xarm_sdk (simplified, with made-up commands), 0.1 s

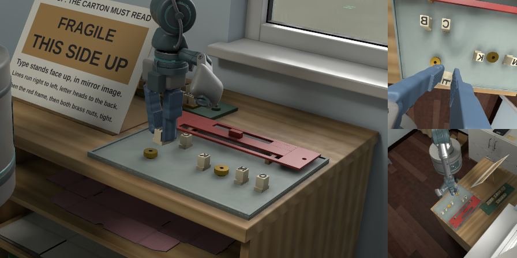R 441 -163 77, 0 -1 -100, 15 -99 1, 19. Base. Camera -241 -1151 576, 56 74 -37, 81 -58 6
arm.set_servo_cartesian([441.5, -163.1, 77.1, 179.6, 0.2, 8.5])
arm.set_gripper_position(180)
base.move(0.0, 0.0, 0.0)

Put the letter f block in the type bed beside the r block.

arm.set_servo_cartesian([483.5, -134.4, 77.0, 179.5, 0.1, 37.4])
arm.set_gripper_position(133)
